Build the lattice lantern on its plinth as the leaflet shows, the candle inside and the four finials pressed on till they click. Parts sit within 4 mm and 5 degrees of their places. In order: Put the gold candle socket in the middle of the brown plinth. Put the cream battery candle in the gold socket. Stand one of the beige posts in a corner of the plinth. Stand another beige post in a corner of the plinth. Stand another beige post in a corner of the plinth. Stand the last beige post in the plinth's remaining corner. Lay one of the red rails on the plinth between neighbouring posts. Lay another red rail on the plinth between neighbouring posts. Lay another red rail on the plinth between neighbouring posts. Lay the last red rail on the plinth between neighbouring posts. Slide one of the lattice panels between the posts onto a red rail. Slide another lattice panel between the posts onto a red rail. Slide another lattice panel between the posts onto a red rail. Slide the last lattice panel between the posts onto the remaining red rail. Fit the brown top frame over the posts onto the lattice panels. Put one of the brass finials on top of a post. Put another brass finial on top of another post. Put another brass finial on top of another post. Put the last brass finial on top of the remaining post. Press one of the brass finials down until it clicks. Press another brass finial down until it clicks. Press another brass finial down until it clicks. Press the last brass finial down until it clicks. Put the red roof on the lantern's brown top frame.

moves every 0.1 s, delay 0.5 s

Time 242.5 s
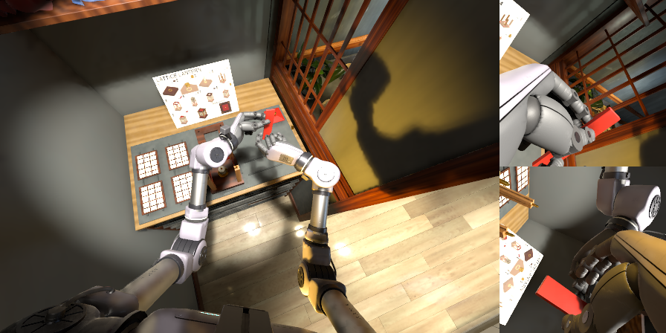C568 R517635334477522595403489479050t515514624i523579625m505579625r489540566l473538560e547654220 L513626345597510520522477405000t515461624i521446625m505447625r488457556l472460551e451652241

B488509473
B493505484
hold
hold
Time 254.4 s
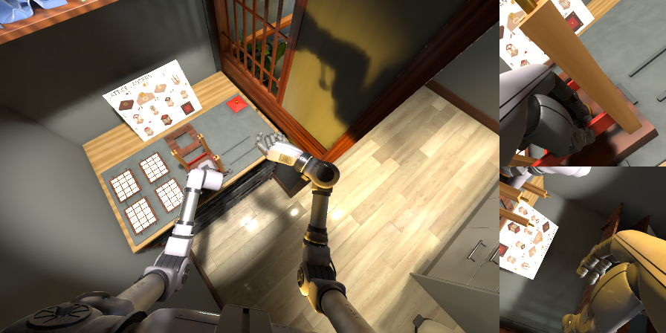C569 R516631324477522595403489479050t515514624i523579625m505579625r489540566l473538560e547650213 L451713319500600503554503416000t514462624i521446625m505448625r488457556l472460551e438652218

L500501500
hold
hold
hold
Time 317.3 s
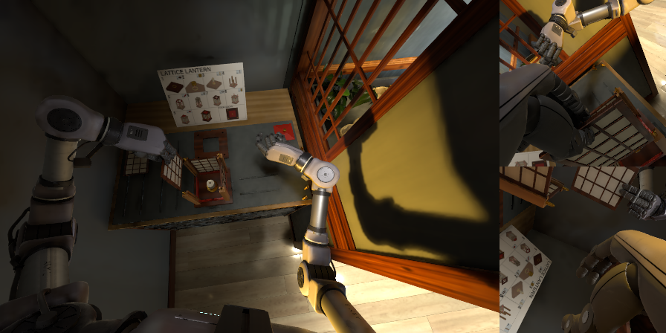C569 R517633329477522595403489479050t515514624i523579625m505579625r489540566l473538560e548652217 L436620301502600501400502494000t514462623i521447625m505447624r488457556l472460550e376615248

L500509500
L500506500
hold
hold
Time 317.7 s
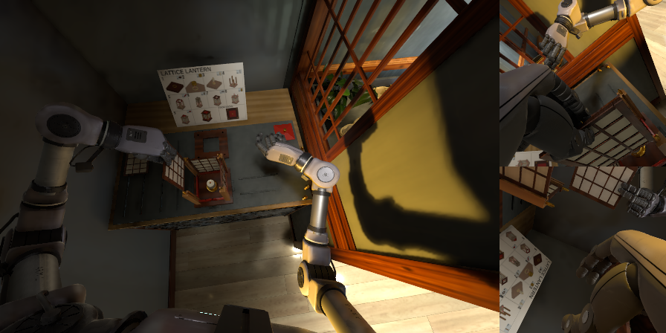C569 R517633329477522595403489479050t515514624i523579625m505579625r489540566l473538560e548651218 L436622301505600501401505491000t514462623i521447625m505447624r488457556l472460550e373613244

hold
hold
hold
L501500500500499500500
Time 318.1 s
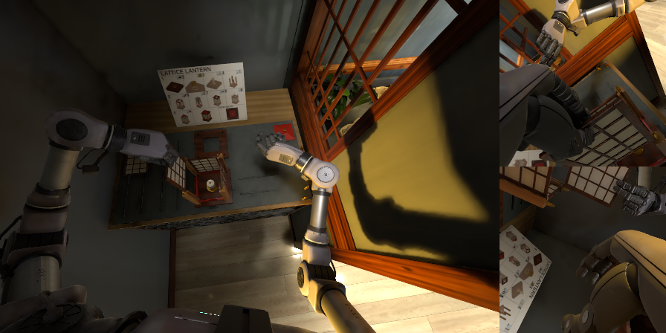C569 R517633329477522595403489479050t515514624i523579625m505579625r489540566l473538560e548652218 L436625301505600501401505491000t514462623i521447625m505447624r488457556l472460550e373614242

L501501500500499501500
L500503500
L500504500
L500504500
L500504500
L500503500
Lt504478491i499518491
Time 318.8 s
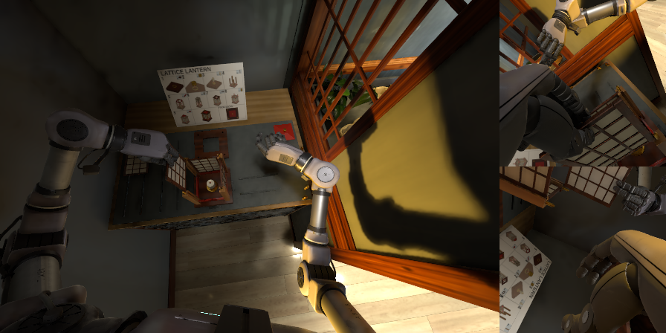C569 R517633329477522595403489479050t515514624i523579625m505579625r489540566l473538560e548652217 L436625301505600502401505491000t514462623i521447625m505447624r488457556l472460550e373614242

hold
hold
L500507500
L500516500
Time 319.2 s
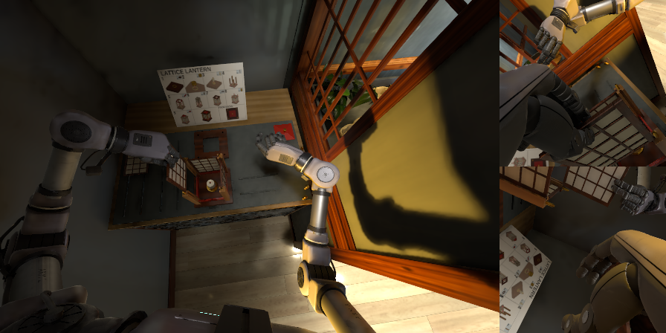C569 R517633329477522595403489479050t515514624i523579625m505579625r489540566l473538560e548652218 L436627301505600502401505491000t514462623i521447625m505447624r488457556l472460550e373615242

L500529500
L500539500
L500545500
L500545500
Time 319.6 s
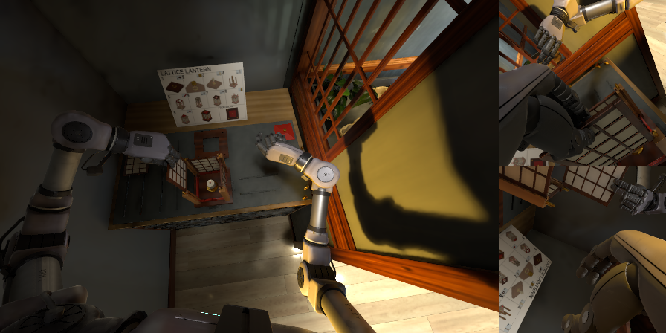C569 R517633329477522595403489479050t515514624i523579625m505579625r489540566l473538560e548652218 L436627301505600502401505491000t515462623i521447625m505447624r488457556l472460550e373615242

L500544500
L500541500
L500531500
L500523500
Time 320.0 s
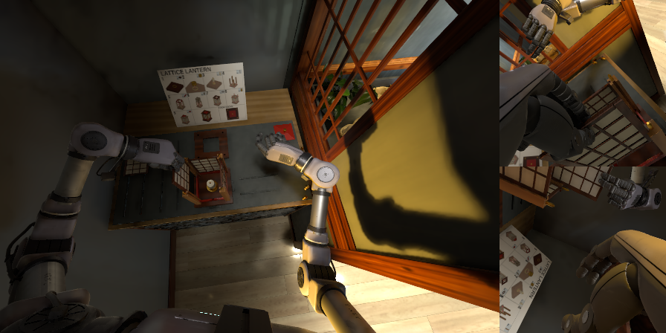C569 R517633329477522595403489479050t515514624i523579625m505579625r489540566l473538560e548652218 L436639301505600501401505491000t515462623i521447625m505447624r488457556l472460550e375620237

L500513500
L500506499
hold
hold
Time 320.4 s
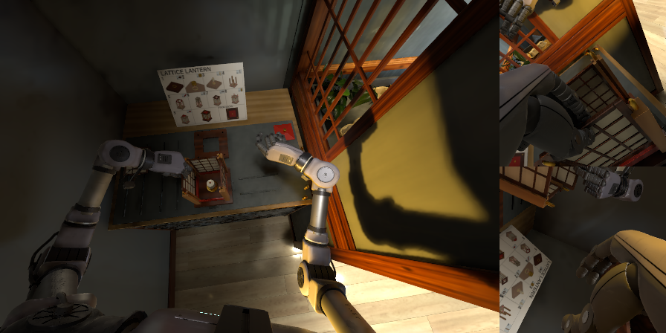C569 R517633329477522595403489479050t515514624i523579625m505579625r489540566l473538560e548652218 L436659301505600501401505491000t515462623i521447625m505447624r488457556l472460550e380628231

hold
Lt502483494i499514494m500510495
L500499500t501494498i500505498m500503498
Lt500501500i500499500m500499500
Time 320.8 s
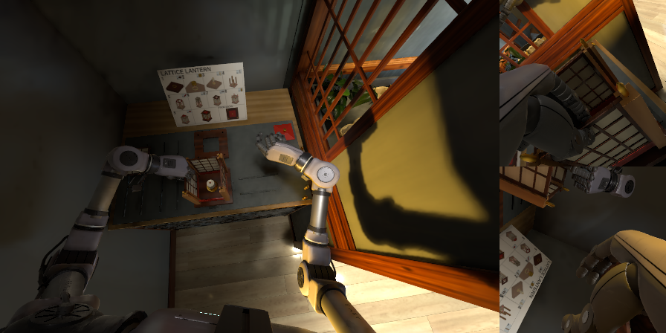C569 R517633329477522595403489479050t515514624i523579625m505579625r489540566l473538560e548651218 L436665301505600501401505491000t515462623i521447625m505447624r488457556l472460550e383630229

hold
Li500499500m500499500
L500498501t500500499
L501489502500500499500t500502500i500497500m500497500
L503479504500500496500t500507500i501491499m500492500r500501503l500501503
L511473511500499489500t500509501i501490500m500491501r500502506l501502505
L519471520499498480500t500506501m500493501r500502506l501503506
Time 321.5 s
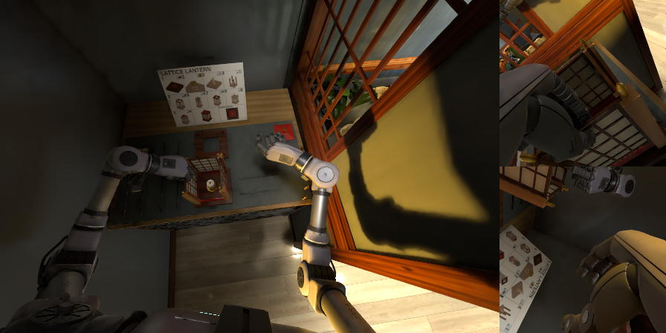C569 R517633329477522595403489479050t515514624i523579625m505579625r489540566l473538560e548652217 L436665301504600502401505491004t515465623i521446625m505446624r488457556l472460550e382630229

L529476529498496471500t500501501r500501506l500501505
L535483535497494464500m500498500l500500504
L536490535496492464500m500499500r500500503
L534495533496491466500
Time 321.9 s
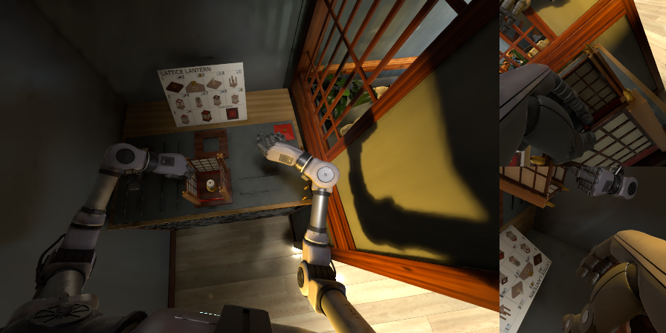C569 R517633329477522595403489479050t515514624i523579625m505579625r489540566l473538560e548652217 L437662302506600502401506491007t515466623i521444625m505444624r488457556l472460550e381629231

L527498525496493474500
L518500516497496484500
L508500508499497492500
hold
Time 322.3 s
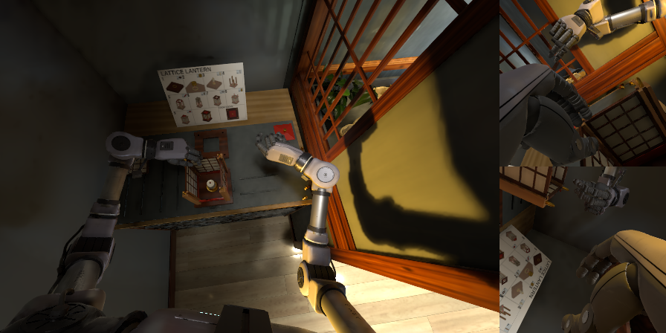C569 R517633329478522595403489479050t515514624i523579625m505579625r489540566l473538560e548652217 L448650311539592500409539486023t515473624i522435625m505436625r489460564l473462557e392635238

hold
hold
B500501500
B501509500
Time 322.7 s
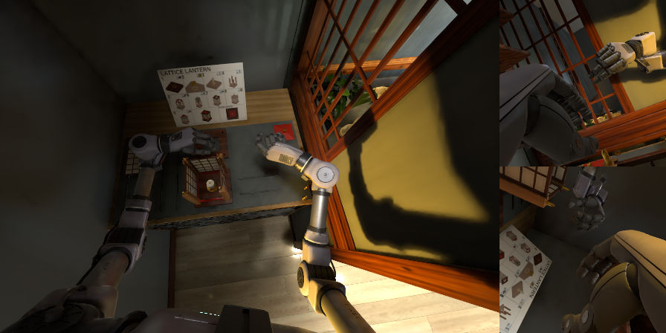C569 R517633329478522595403489479050t515514624i523579625m505579625r489540566l473538560e548652217 L463647324577564501438574473022t515472624i522435625m505435625r489460566l473462559e408642243

L500500500 B502522500
B503536500
B504547499
B505555499
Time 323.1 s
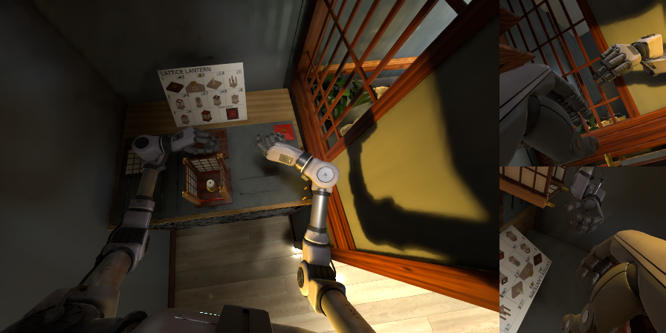C569 R517633329477522595403489479050t515514624i523579625m505579625r489540566l473538560e548652217 L463647325578563502440575472022t515472624i522435625m505435625r489460566l473462559e409643243

B505557499
B505553500
B504546500
B503535500
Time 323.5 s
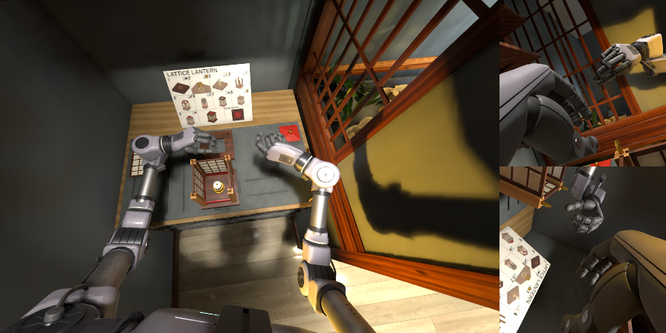C569 R515630328476522595403489478050t515514624i523579625m505579625r489540566l473538560e550649216 L461644324578563503441575472022t515472624i522435625m505435625r489460566l473462559e410640240

B502521499
hold
hold
hold
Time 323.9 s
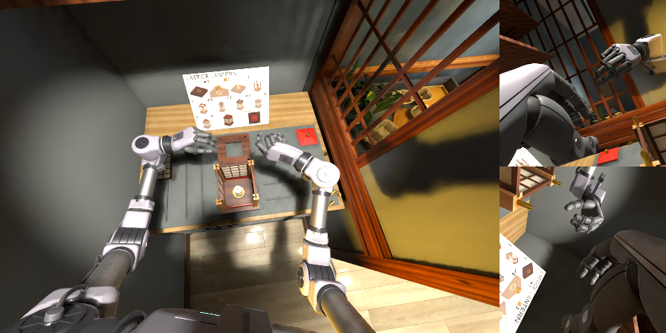C568 R519630333478522595403489480050t515514624i523579625m505579625r489540566l473538560e553649221 L466644329578563502440575472022t515472624i522435625m505435625r489460566l473462559e414640246

hold
hold
hold
L496503502501497495500t500501500i500499500m500499500
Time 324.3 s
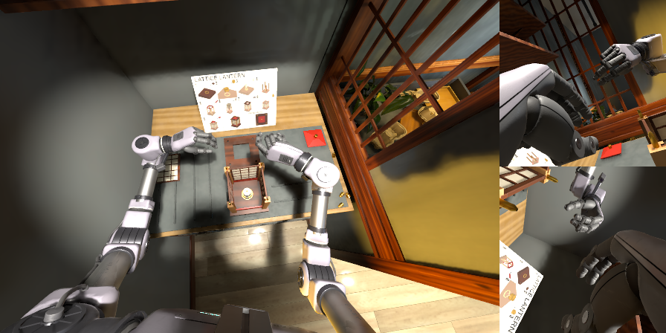C568 R519631330477522595403489479050t515514624i523579625m505579625r489540566l473538560e551650219 L466646326578563503440575472022t515472624i522435625m505435625r489460566l473462559e412642243

L490506505503493490500t500503500i500497500m500497500
L483512507505487484500
L476517511507480479500
L471521512507475478500
